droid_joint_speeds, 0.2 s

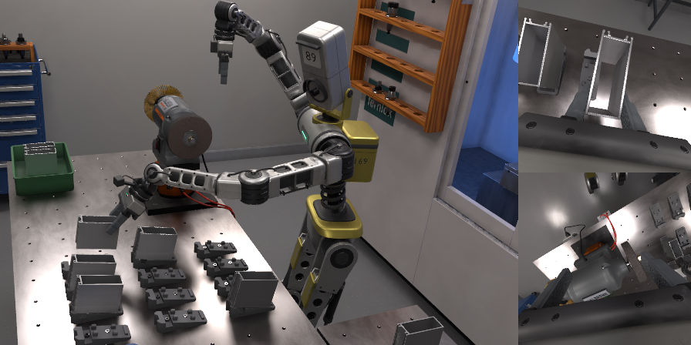R joints 145 16 -104 63 -43 115 -129, 391 -98 494, 0 0 -100, 0 100 0, 110. L joints 84 27 -86 52 56 -56 -133, 726 269 130, 65 15 -75, 22 -98 0, 44. Torso joints 477. Base. Camera 534 1754 1010, -14 -90 -42, -99 12 8

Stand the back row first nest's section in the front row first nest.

[0.00, 0.00, 0.00, 0.00, 0.00, 0.00, 0.00, 0.00, -0.14, -0.19, 0.02, -0.70, -0.11, 0.42, -0.11, 0.69, 0.000, 0.000, 0.000, 0.00]
